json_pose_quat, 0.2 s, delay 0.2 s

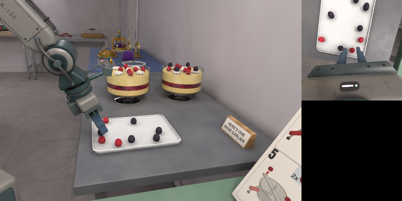R 365 -237 60, 33 -21 -92, -54 -84 0, 29. Base. Camera -53 -604 360, 83 42 -37, 46 -89 4
{"arm": {"position": [0.365, -0.237, 0.060], "rotation": [0.056, 0.941, -0.273, 0.194], "gripper": 0.029}, "base": [0.000, 0.000, 0.000]}

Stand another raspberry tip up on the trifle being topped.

{"arm": {"position": [0.367, -0.238, 0.027], "rotation": [0.056, 0.941, -0.272, 0.194]}}
